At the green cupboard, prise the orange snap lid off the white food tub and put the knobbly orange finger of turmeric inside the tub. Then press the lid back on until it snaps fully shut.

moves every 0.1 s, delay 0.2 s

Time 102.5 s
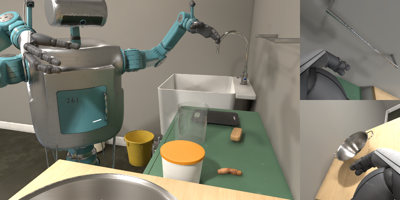C517 R452515393597525496489528405096t515488623i521606624m504606625e357535388 L558504501475515404410460517096t515512623i521394624m504394625e510538589

hold
Lt500502499i500498499
Lt500508497i500491496m500495498
Lt499515492i500485491m500486492
Lt500519487i500478485m500484489
Lt501516487m500485488
Lt502510491i500490491
Lt500504495i500496495m500492493
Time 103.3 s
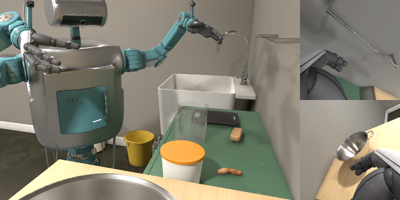C517 R452515393597525496489528405096t515488623i521606624m504606625e357535388 L558504501475515404410460517096t515527616i521381617m504382618e510538589

Lt498502498m500495496
Lt499501499i500499499
Rt500499499i500502499
Rt500492497i500509496m500505498
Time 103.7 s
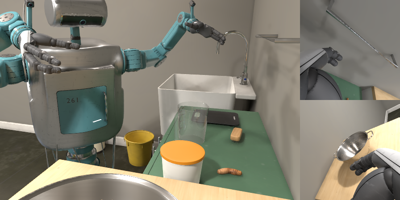C517 R452515393597525496489528405096t515488623i521606624m504606625e357535388 L558504501475515404410460517096t515536607i521371607m504371609e510538589

Rt499485492i500516491m500513492
Rt500480487i500521485m500518487
Rt499483487i500515488m500518486
Rt500490491i500511490
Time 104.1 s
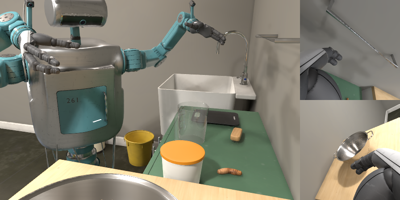C517 R452515393597525496489528405096t515481620i521612622m504612623e357535388 L558504501475515404410460517096t515537606i521370607m504370608e510538589

Rt500496495i500506494m500506495
hold
hold
R501501500 L500501498500501499500
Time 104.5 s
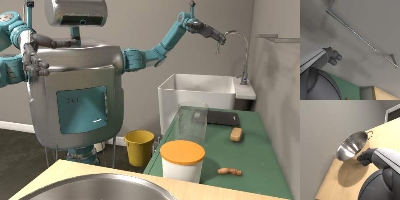C517 R452515393597525496489528405096t515464607i521629608m504629609e357535388 L558504501475515404410460517096t515537606i521370607m504370608e510538589

R502503501 L499503495501502497500
R505507502499500500500 L497506490501504495500
R508511502499501501500 L496509485502507492500
R511514503499501501500 L495512481503509489500
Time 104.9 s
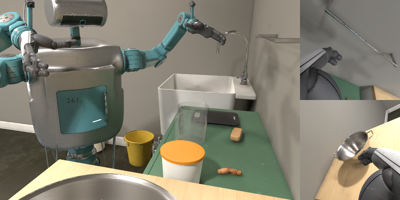C517 R452515394597525496489528405096t515464606i521630607m504630608e357535388 L558505500474516405409462518096t515537606i521370607m504370608e511539589

R513516504498501500500 L494514477503511487500
R513517504498501500500 L493515475504512486500
R513518504498501501500 L493515474504512486500
R513518504498501501500 L494515474503512486500
